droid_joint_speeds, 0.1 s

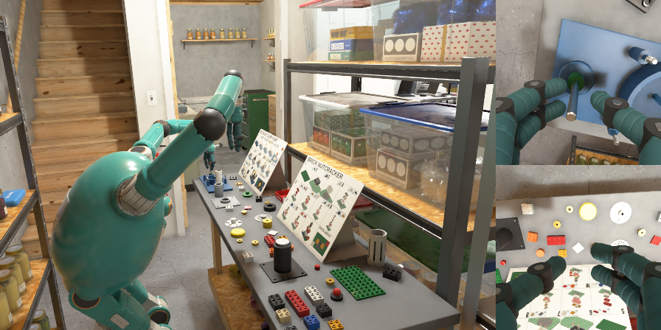R joints 160 62 -89 89 132 -107 -25, 424 -115 368, 0 0 -100, 0 100 0, 22, tips 0 -20 145, 12 19 146, -12 19 146. L joints 119 99 -110 57 -68 81 -100, 472 668 77, 1 4 -100, 18 -98 -4, 22, tips 0 20 145, 12 -19 147, -12 -19 146. Torso joints 383. Base. Camera 80 -1427 683, 27 92 -27, 96 -29 -3

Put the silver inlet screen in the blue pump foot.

[0.00, 0.00, 0.00, 0.00, 0.00, 0.00, 0.00, 0.82, 0.000, 0.000, 0.000, 0.000, 0.000, 0.000, 0.000, 0.000, 0.000, 0.00, 0.00, 0.00, 0.00, 0.00, 0.00, 0.00, 0.82, 0.000, 0.000, 0.000, 0.000, 0.000, 0.000, 0.000, 0.000, 0.000, 0.000, 0.000, 0.000, 0.00]
